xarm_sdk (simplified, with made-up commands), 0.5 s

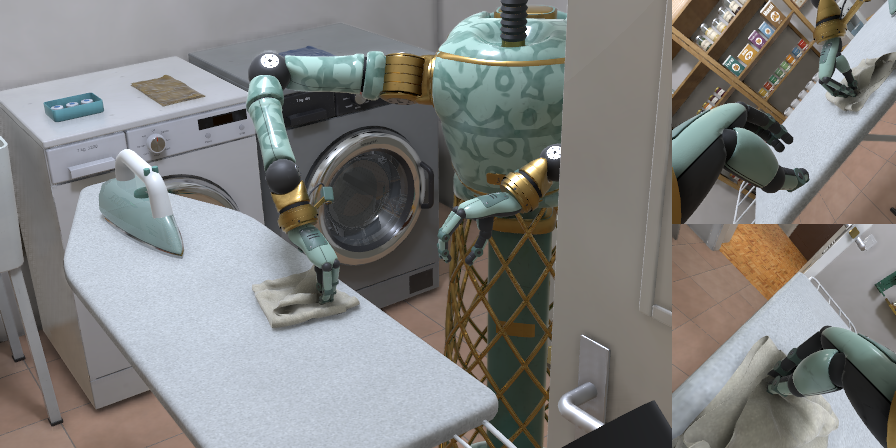R 374 -244 897, 0 0 -100, 68 73 0, 0, tips 11 33 106, 18 42 106, 3 42 106. L 366 -32 986, 27 -31 -91, -57 71 -41, 32, tips 13 -17 105, 18 -62 106, 3 -62 105. Camera 1613 223 1642, -85 -30 -42, -31 95 -6
right.set_servo_cartesian([374.2, -244.3, 896.6, 180.0, -0.3, 136.8])
right.set_gripper_position(0)
right.move_thumb(11.3, 33.0, 105.9)
right.move_index(18.2, 42.4, 105.6)
right.move_middle(3.3, 41.6, 105.8)
left.set_servo_cartesian([365.7, -32.1, 986.3, -156.1, 0.9, -140.8])
left.set_gripper_position(337)
left.move_thumb(12.7, -17.1, 104.5)
left.move_index(17.9, -61.6, 105.6)
left.move_middle(3.0, -61.9, 105.1)

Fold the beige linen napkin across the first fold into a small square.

right.set_servo_cartesian([374.0, -252.2, 919.7, 180.5, 0.1, 141.6])
right.move_thumb(14.5, 55.7, 97.2)
right.move_index(16.5, 28.8, 99.5)
right.move_middle(4.2, 33.8, 102.2)
left.set_servo_cartesian([365.8, -32.1, 986.3, -156.0, 0.8, -140.8])
left.set_gripper_position(336)
left.move_thumb(12.7, -16.9, 104.4)
left.move_middle(3.1, -61.9, 105.1)
